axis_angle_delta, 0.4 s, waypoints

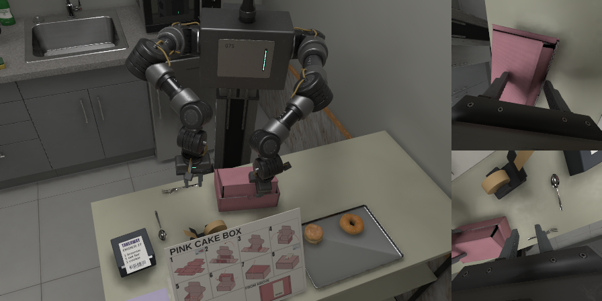R 603 -180 192, 0 0 -100, 14 -99 0, 34. L 538 51 117, -38 -5 -92, 91 12 -39, 73. Base. Camera 1421 -122 1194, -70 4 -71, 1 100 5

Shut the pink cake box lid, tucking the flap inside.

right position: 0.0 0.1 0.0
left position: 1.7 0.3 -0.9; rotation: 0.14 -0.99 0.00 18.6; gripper: 9.3
base: 0.0 0.0 0.0
